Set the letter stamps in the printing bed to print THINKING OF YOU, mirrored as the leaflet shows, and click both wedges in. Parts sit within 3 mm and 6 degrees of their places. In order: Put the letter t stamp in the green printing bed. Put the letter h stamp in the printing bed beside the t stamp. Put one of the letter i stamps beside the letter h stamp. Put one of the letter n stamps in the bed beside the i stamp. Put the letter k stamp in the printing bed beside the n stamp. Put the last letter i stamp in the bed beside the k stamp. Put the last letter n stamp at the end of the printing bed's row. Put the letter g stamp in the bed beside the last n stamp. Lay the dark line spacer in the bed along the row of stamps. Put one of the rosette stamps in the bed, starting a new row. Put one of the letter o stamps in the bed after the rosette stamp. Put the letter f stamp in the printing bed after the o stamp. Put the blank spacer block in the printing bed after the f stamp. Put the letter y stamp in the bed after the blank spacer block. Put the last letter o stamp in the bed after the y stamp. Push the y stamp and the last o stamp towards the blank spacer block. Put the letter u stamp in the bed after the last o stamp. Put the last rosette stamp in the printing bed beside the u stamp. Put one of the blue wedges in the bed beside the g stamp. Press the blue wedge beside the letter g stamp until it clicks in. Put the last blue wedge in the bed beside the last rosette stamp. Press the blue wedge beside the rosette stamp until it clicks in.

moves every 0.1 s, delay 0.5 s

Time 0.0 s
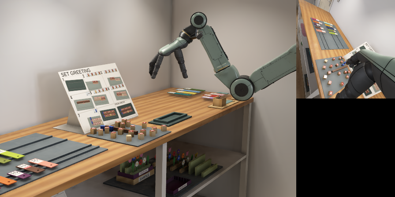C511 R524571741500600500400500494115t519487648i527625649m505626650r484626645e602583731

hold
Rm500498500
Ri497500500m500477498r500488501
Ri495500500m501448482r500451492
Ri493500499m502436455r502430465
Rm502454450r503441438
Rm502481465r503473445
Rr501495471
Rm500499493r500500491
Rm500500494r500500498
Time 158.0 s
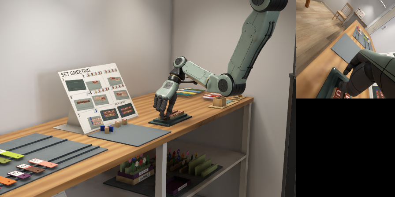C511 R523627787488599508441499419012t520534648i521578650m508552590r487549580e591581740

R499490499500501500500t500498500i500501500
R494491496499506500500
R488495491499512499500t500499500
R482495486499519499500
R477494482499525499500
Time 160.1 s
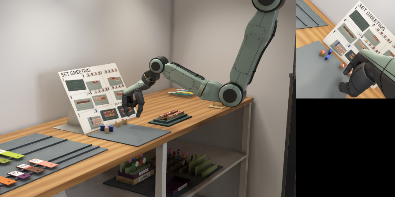C511 R484619760503600505413500550014t519533648i521579650m508552590r487549580e588587715

R474505480499528501500
R477504482500526501500
R479505484500523501500
R482504486500520501500
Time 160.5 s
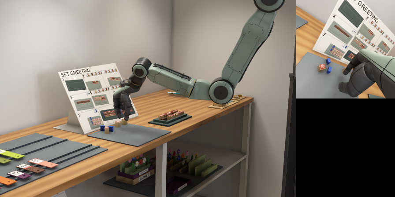C511 R472620752503600502443500582014t519533648i521579650m508552590r487549580e576583712

R486503489500516501500
R492502493500509501500
R497500498
hold
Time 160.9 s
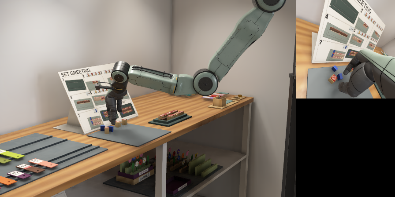C511 R461623743501600500481500598014t519533648i521579650m508552590r487549580e558573708

hold
R500503504
R500507506500499500500
R500509505
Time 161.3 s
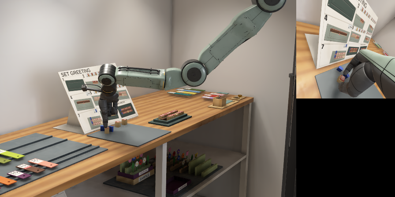C511 R456624739500600501501499600014t519533648i521579650m508552590r487549580e546564705

R501510502
R500509500
R500507499t500501500i500498500
R500504500t500505500i500495500
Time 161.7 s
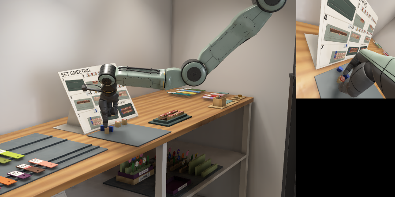C511 R456625741500600500500500600014t519533648i521579650m508552590r487549580e546564706

R500502502i500495500
Rt500504500i500495500
R500498500t500504500
R500493500t500502499i500497499m500500499
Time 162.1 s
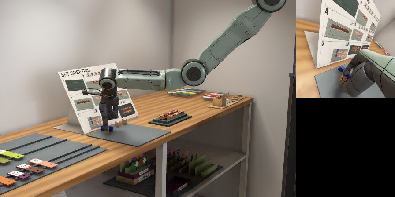C511 R456629741500600500500500600014t519533648i521579650m508552590r487549580e546563706

R500488500t500505499i501494498m500500496r500500497
R500482500r500500496
R502478501500499500500t501506499i501494499m500500496
R511483507500495500500m500500496r500500497
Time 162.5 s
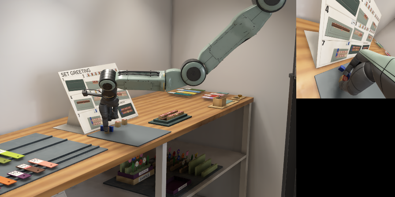C511 R456630742500600500500500600007t520537649i521574650m508552590r487549580e546563707

R520490514500492500500m500500496r500500497
R528494520500490500500i501494498m500500496r500500497
R532494523500488500500m500500496r500501497
R534495524500487499500
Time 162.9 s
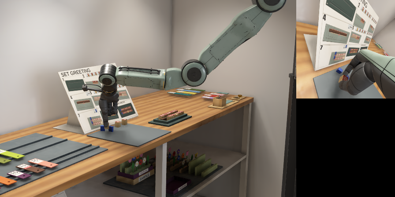C511 R456623742500600500499500600006t519537649i521573650m508552586r487549576e546564707

R538495527500485499500m500501497r500501497
R543496531500483500500
R548498534500482500500
R551499536500480500500
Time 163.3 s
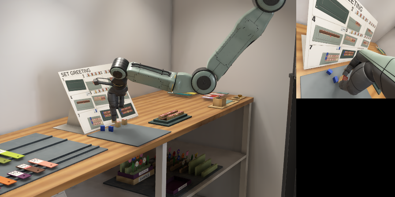C511 R465618748499600500486500599006t520537649i521572650m508553581r487549573e557572709

R551502536500480500500
R549504535500481500500
R547506533500482500500
R545508532500483499500
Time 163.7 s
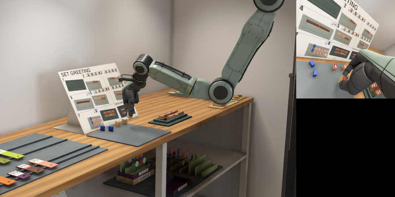C511 R483616760500600500462500593006t520537649i521572650m508554578r487550570e576583712

R541509529501484499500
R532508523501488500500
R522507516500492500500
R510503508500496499500
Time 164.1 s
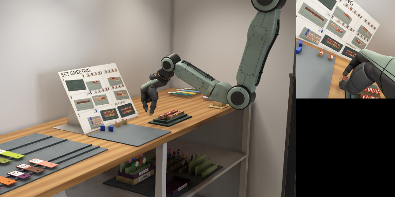C511 R506617776499600500436500577006t520537649i521572650m508554578r487550569e597589714

hold
hold
hold
hold
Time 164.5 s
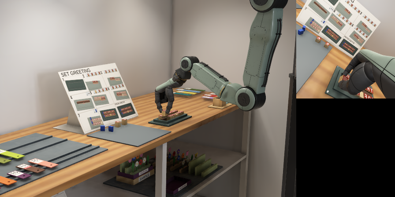C511 R523621787499600500421500562006t520537649i521572650m508554578r487550569e606590713

R499503501499500498500
R498505503497500495500
R497508503497501494500
R498510502497501495500
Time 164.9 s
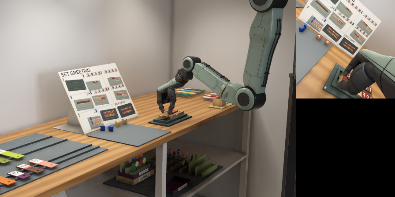C511 R524621788500600500420500560006t520537649i521572650m508554578r487550569e606590713

R499508501498500497500
R500505500
R499502500
R497501501500500501500
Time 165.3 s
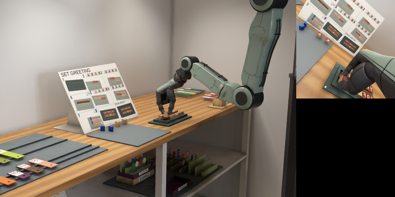C511 R524623789505600497420505560006t520537649i521572650m508554578r487550569e604590715

R499502500503500505500
R502504498505500508500
R503504497504500506500
R502503498t501505499i500496499r500501500
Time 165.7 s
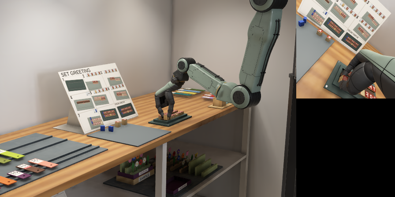C511 R524626789509599495421510560006t520537649i521572650m508554578r487550569e602589717

R500502500t500502500i500499500r500501500
R500503500t500499500i500501500r500499500
Rr500499500
Rt500499500
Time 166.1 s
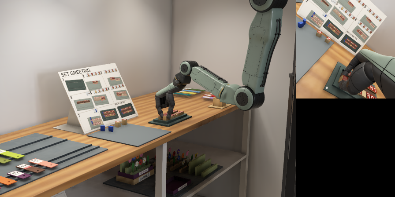C511 R523627789501600499420502560006t520537649i521572650m508554578r487550569e605590714

R500501500500500500500i500502500
Rt500497500i499503500
Ri499504500
Ri499505500
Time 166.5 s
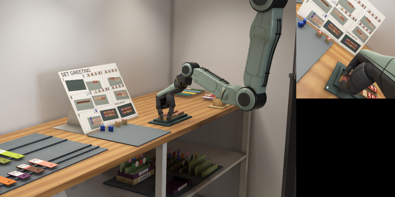C511 R523628789500600500420500560008t520536649i521573650m508554578r487550570e607590713

Rt501500500
Ri500505501
Rt500501500i500505501
hold
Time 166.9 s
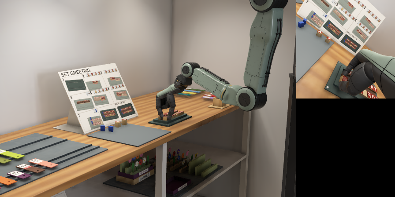C511 R523628789500600500420500560010t520534649i521573649m508554578r487550569e607590712

hold
hold
hold
R500499500i499505502
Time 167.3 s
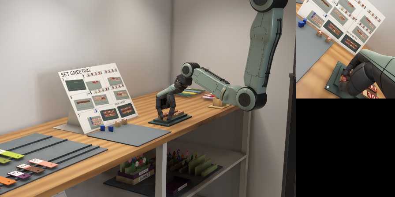C511 R523628788500600500420500560012t520533649i521575649m508554578r487550569e607590712

R500494500
R498489500
R493490499
R488495498t500503500i500497500m499499512r500499510
R486499497t500504499i501493498
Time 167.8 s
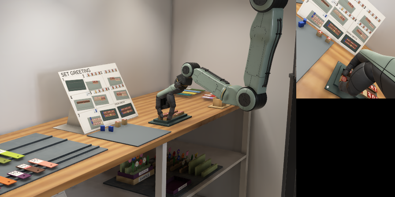C511 R523628788500600500420500560012t520534649i521576649m508554578r487550569e607590712

R487502496t500508498i501489497m500500506r500500505
R492504497t499500500i500497499m500500502r500500502
R497506499t500502500i500497500
R501505501t500503499i500496499m500500497r500500497
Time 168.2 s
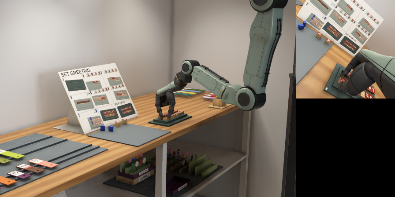C511 R522625788500600500420500560014t520534649i521581651m508554578r487550569e606590713

R502504502m500500496
R504502506t500498501i500504501m500500502r500500502
R506500508i499506502m500500503
R505500508
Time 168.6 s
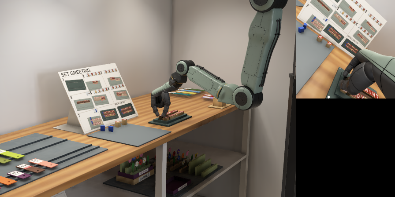C511 R517625787501600500420500560004t520539648i521572649m508552588r487549578e604590715

R503500506m500500501
R501498502m500500501
R500497499
hold
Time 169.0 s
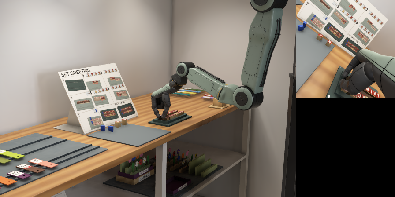C511 R518627788500600500420500560000t520541647i522569649m508552586r487549576e604590715

hold
hold
R500494500
R498490499t500499500i500501500
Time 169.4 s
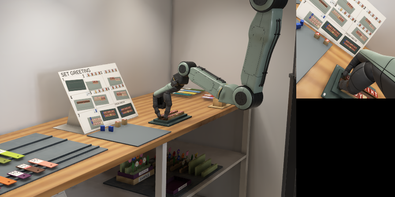C511 R520627791500600500420500560006t520538649i521574650m508552589r487549580e604590715

R491490493t500496500i500504500
R482492485t499495500i499505500
R471492477t500496500
R463491471
R459492467
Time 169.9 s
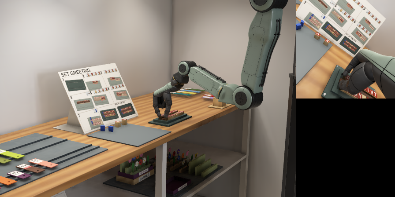C511 R520626790500600500420500560007t520538649i521574650m508552590r487549580e604590716

R458494466
R457497466500499501500
R457499466
R457502465
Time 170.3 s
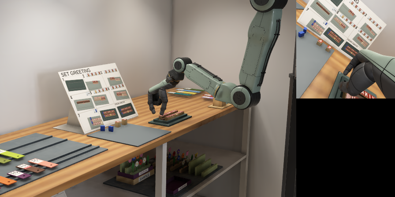C511 R512621784500600500420500560013t519533649i520579650m508552590r487549580e601589716

R457505465
R458507467
R461508469
R469508475
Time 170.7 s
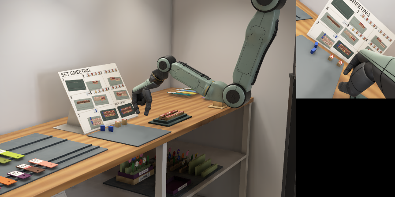C511 R493619770501600501420500560014t519532649i520579650m508552590r487549580e591587716

R478506483499499501500
R490503492
R498501497
hold
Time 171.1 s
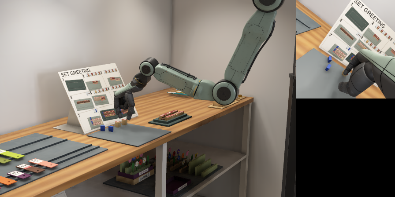C511 R473621755501600501420500560014t519532649i520579650m508552590r487549580e579584715

hold
R497503503
R495507504
R496509503
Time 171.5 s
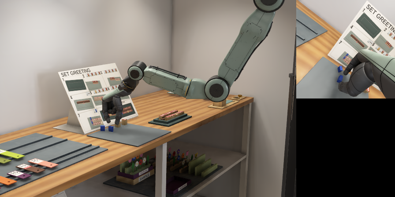C511 R463624747500600500419500559014t520532649i520579650m508552590r487549580e572581713

R499510501
R500509500
R500508500t500504500i500497500
R499504500t500507500i501494500
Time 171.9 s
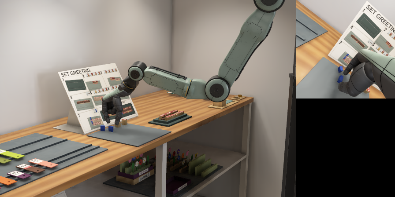C511 R462624748500600500419500559014t520532649i520579650m508552590r487549580e572581714

R499501501t500507500i501494500
Rt500505499i501495499m500500499r500500499
R500499500t500507498i501493498m500500496r500500496
R500494500
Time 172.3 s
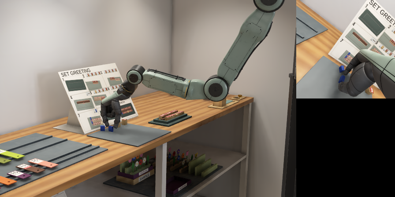C511 R461629748500600500419500559014t520532649i520579650m508552590r487549580e571580714

R500488500t501507498i501493498m500500496r500500496
R500481500m500500496r500500497
R501478501m500500496r500500497
R508483507m500500496r500500497
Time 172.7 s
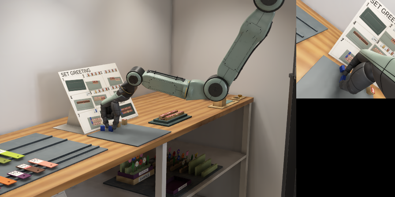C511 R461630749500600500419500559006t520538649i521574651m508552590r487549580e571580714

R517490515m500500496r500501497
R528492524
R535491530m500501497r500501498
R540493534
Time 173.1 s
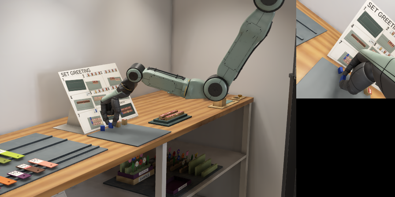C511 R461625749500600500419500559005t520539649i521573650m508553584r487549575e571580714

R542495536r500501498
R542498536
R541500535
R541502535
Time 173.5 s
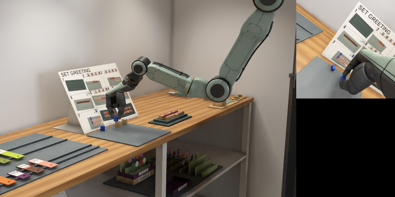C511 R468619755499600500419500559005t520539648i521573650m508553579r487550571e575582716

R541505535
R540508535
R538509532
R530509525
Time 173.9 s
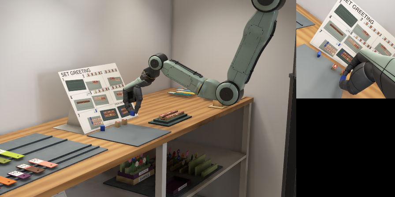C511 R487616770499600500419500559005t520539648i521573650m508554578r487551569e587586718

R521507518
R511504509
hold
hold
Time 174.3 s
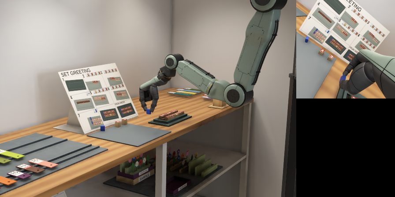C511 R505618785499600500419500559005t520539648i521573650m508554578r487551569e596588719

hold
R500502500502502502500
R501505500504504505500
R503508499504503506500
